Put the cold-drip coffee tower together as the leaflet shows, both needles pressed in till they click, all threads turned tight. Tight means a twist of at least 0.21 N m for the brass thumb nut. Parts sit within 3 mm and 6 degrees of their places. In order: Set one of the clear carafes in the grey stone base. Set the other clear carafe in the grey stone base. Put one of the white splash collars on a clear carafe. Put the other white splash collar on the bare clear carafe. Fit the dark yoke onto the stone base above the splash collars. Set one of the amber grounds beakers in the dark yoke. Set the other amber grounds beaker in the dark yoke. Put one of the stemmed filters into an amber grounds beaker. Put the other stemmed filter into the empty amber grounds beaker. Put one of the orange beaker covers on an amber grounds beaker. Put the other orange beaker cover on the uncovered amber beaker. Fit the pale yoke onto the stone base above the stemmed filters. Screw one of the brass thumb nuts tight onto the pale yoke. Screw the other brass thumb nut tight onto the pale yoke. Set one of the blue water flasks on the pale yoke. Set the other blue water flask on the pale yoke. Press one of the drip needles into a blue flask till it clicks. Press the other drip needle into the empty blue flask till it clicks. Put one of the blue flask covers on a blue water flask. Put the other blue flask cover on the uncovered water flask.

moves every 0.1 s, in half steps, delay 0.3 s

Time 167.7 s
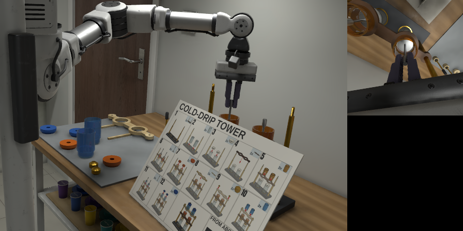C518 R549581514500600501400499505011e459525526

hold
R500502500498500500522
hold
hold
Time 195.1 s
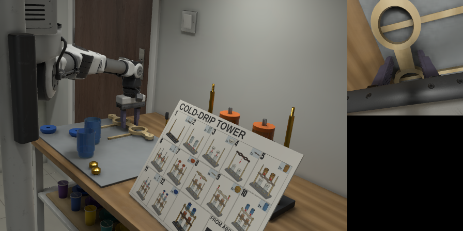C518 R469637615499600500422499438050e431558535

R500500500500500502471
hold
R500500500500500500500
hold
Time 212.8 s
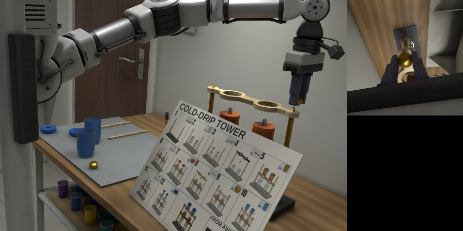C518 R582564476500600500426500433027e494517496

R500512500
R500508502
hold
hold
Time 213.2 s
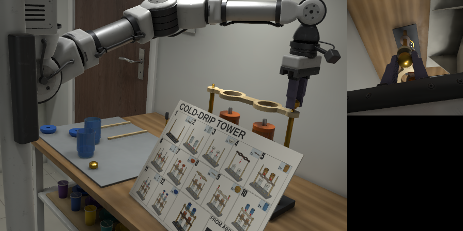C518 R581567477500600500426500433027e493518498

R500502500500548500500
R500502498500594500500
R500502498500618500500
R500502498500618500500
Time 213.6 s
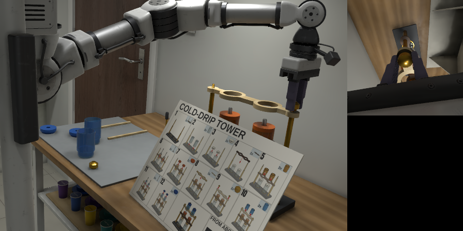C518 R582568477500600500424500435027e493519498

R500502500500618498500
R500502500500620498500
R502502500500620500500
R502500498500620498500
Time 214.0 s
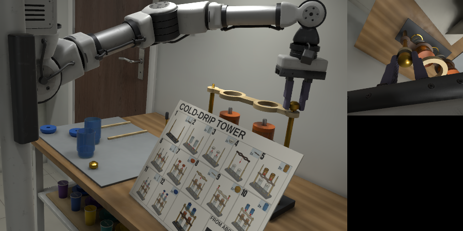C518 R581568477499600500401499511027e494521499

R502500498500618498500
R502500498500618498500
R502500498498620498500
R502500498498620500500
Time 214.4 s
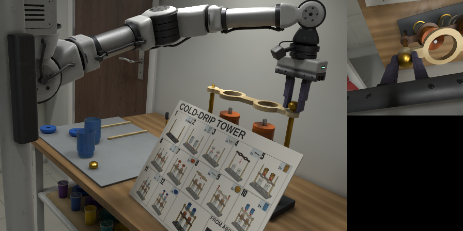C518 R581568477499600501443499582027e495524499

R502500498500620500500
R503500496498620498500
R503500496498618500500
R503500496498618500500
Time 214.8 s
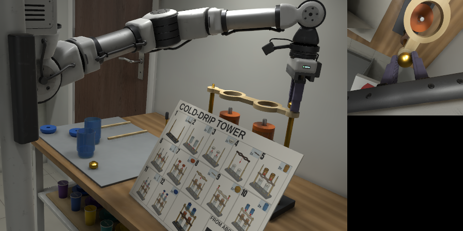C518 R581568477499600501523500597027e495526500

R501500496498620500500
R501500496498620500500
R501500496498620500500
R501500496498620500500
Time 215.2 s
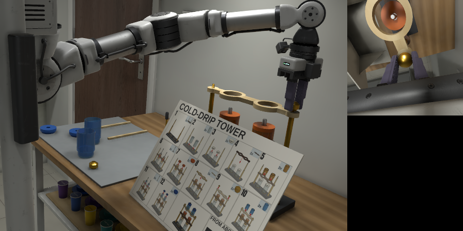C518 R581568477499600501588500547027e495527500

R501500496500620500500
R501500496500618500500
R501500496498618500500
R499500496498620500500
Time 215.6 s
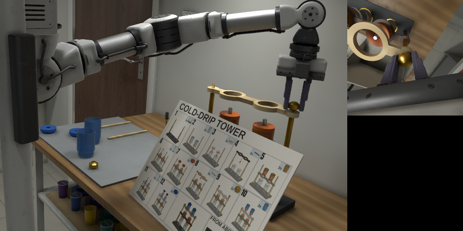C518 R581568477500600501594501465027e496529500

R498500498500620500500
R498500498500612500500
R498500498498572500500
R498500498498530500500
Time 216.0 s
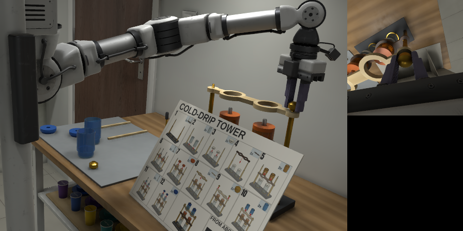C518 R582568477500600501536501407027e496530500

hold
hold
R498500498500498500510
hold
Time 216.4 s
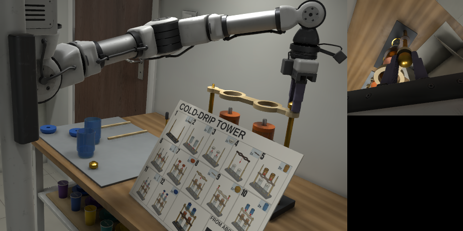C518 R582568477500600500493500400027e496530500

hold
hold
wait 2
R502500500500492500500
R500500500500452500500
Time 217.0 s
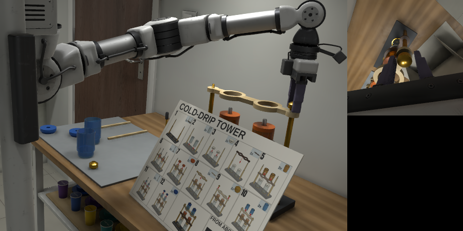C518 R581568477500600501494501400037e496530500

R500500500500406500500
R500500500500382500500
R500500500500376500500
R500500500498376500500
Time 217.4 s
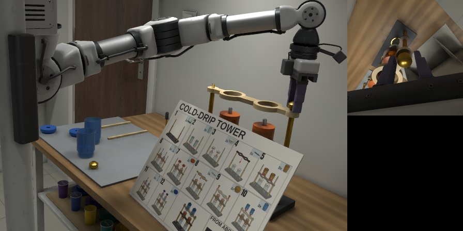C518 R581568477500600500507500400037e496530500

R500500500498376500500
R500500500500376500500
R500500500500376502500
R500500500500378500500e500498500
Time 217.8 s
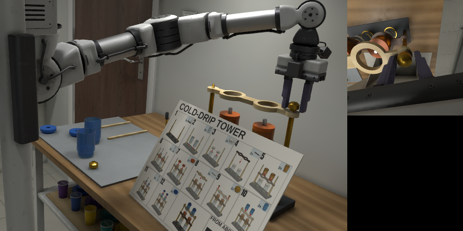C518 R581568477500600500580500440037e496529500

R500500500500376500500
R500500500500376500500
R500498500500376500500
R500500500500376500500
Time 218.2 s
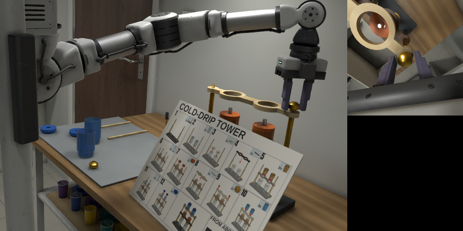C518 R582568477500600500597500523037e495527500

R500500500500376500500
R500500500498378500500
R500500500500378500500
R500500500500376500500
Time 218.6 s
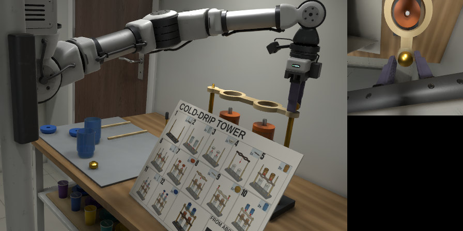C518 R581568477500600501544500590037e495526500

R500500498500376500500
R500500500500376500500
R500500500500376500500
R500498500500376500500
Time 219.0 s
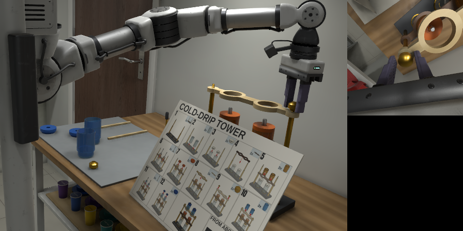C518 R582568477500600500459500591037e495524499

R500500500498376502500e500496498
R500500500498376500500
R500502500500376500500
R500500500500378502500
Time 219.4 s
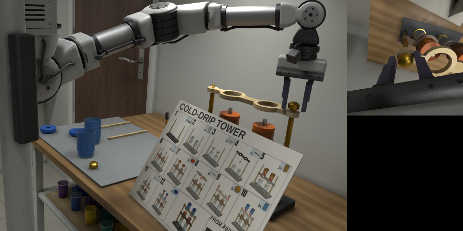C518 R581568477500600501403500526037e494521499

R500498498500386502482
R500500500500424500500
hold
hold
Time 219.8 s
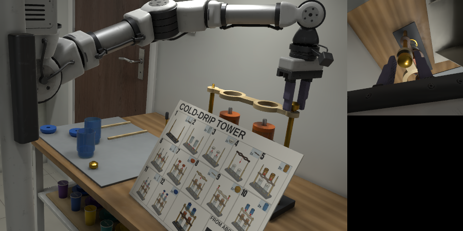C518 R582568477500600500419500442037e494519498

hold
hold
R498500500500508502500
R498500500500546502490
R498500500500590500500
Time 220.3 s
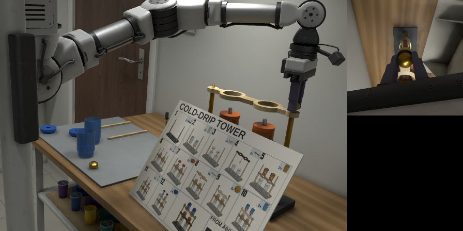C518 R582568477501600500442500418027e493518498

R498500500500612500500
R498500500500616500500
R500500500500616500500
R500500500500616500500
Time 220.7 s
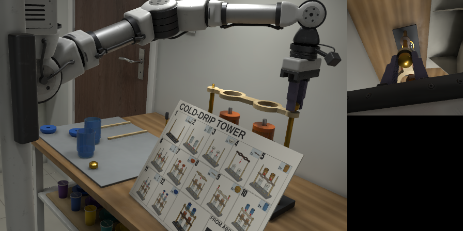C518 R582568477500600500420500440027e494519498

R500500500500616498500
R502500500500616498500
R502500500500616498500
R502500500500616498500
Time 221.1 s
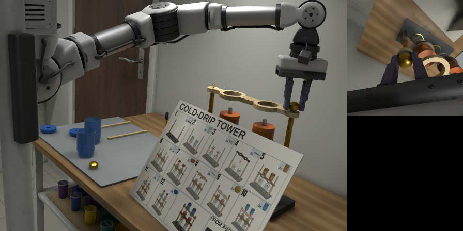C518 R581568477499600500402499518027e494522499

R504500501500616498500
R504500501500616498500
R504500499498618498500
R504500499498618498500
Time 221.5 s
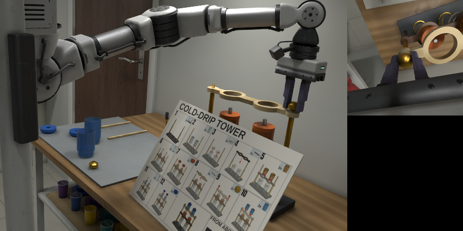C518 R581568477499600500446499584027e495524499

R504500499498616498500
R505500497498616498500
R505500497498616498500
R503500496498616498500
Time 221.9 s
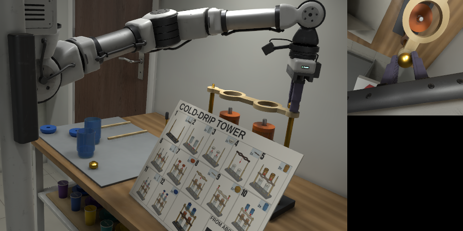C518 R581568477499600501526500596027e495526500

R503500496498616498500
R503500494498618500500
R503500494498618500500
R501500494498618500500
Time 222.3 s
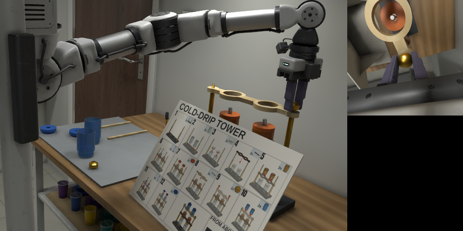C518 R581568477500600501589500546027e495527500

R501500494500616500500
R501500494500616500500
R499500496498616500500
R499500496498618500500
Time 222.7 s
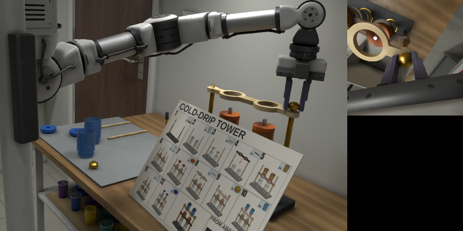C518 R582568477500600501594500466027e496529500

R499500496500618500500
R499500496500610500500
R498500498500570500500
R498500498500528500500
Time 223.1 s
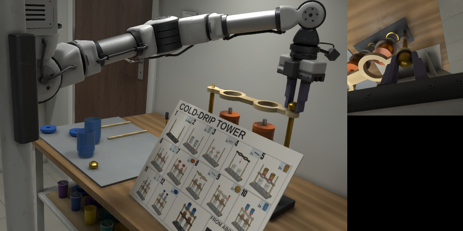C518 R582568477500600500538501408027e496530500

hold
hold
R498500498500500500510
hold
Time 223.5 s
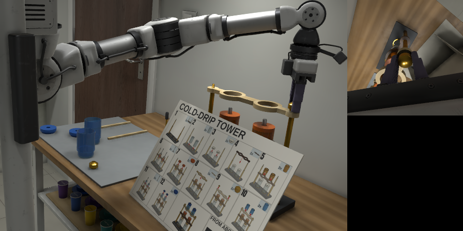C518 R582568477500600501487501401027e496530500

hold
hold
hold
hold
R500500500500492500500
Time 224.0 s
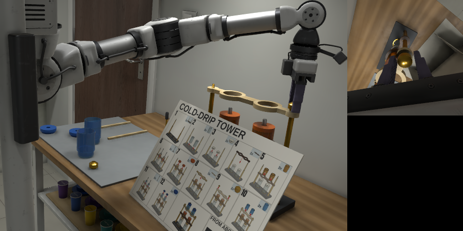C518 R582568477500600501487501401037e496530500

R500498500500454500500
R500498500498412500500
R500500500498388500500
R500502502500384500500
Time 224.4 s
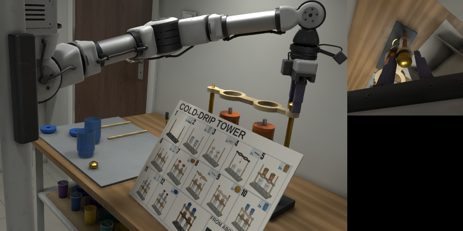C518 R582568477500600501492501400037e496530500

R500500502500384502500
R500500500500384502500e500502498
R500500498500384500500
R500502498500384500500
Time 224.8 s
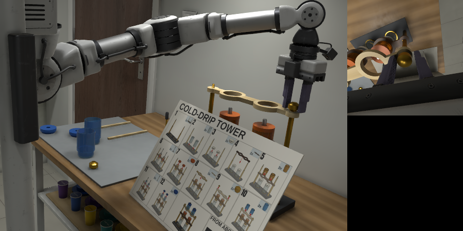C518 R582568477500600500564500423037e496529500

R500500500500384500500
R500500500498384500500
R500500500500384500500
R500500500500384500500
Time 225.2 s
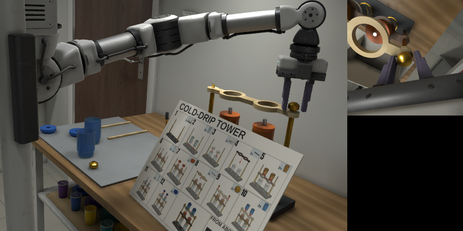C518 R582568477500600500600500495037e496529500

R500498500500384500500
R500500500500384500500
R500500500500384500500
R500500500498384500500
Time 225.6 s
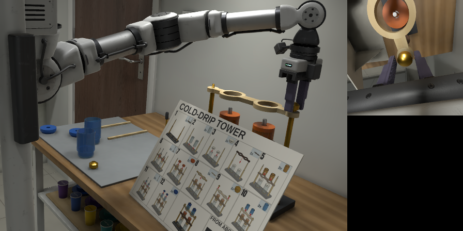C518 R582568477500600500571500570037e495527500

R500500500498384500500
R500500500500384500500
R500500500500384502500
R500500498500384502500
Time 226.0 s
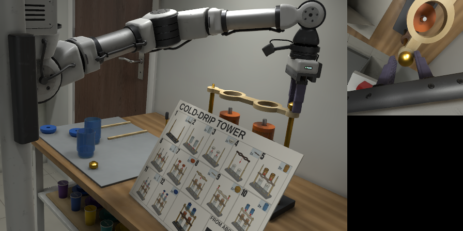C518 R582568477500600500496500600037e495525500

R500500500500384500500
R500500500500384500500
R500500502500384500500e498494500
R500500500500384502500
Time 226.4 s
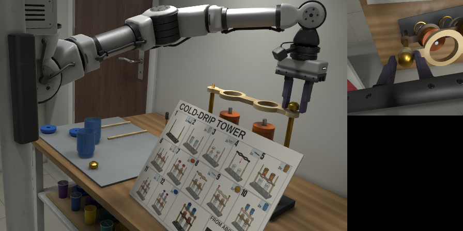C518 R582568477499600500424500565037e495523499

R500500498500384500500
R500500500500384500500
R498500500500384500500
R500500500500392502482
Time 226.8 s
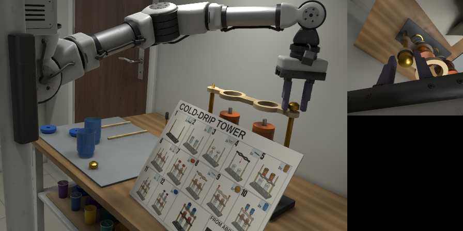C518 R582568477500600500401500488037e494522499

R500500500500430502500
R500498500500472500500
hold
hold
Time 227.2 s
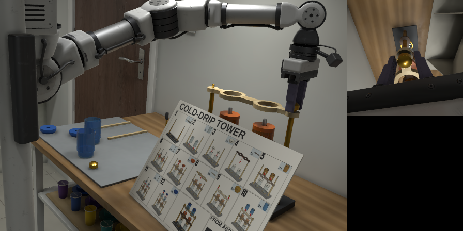C518 R582568477499600500438500422037e494519498

hold
R498500500500508500500
R498500500500546500500
R498500500500590500500
R498500500500614498500
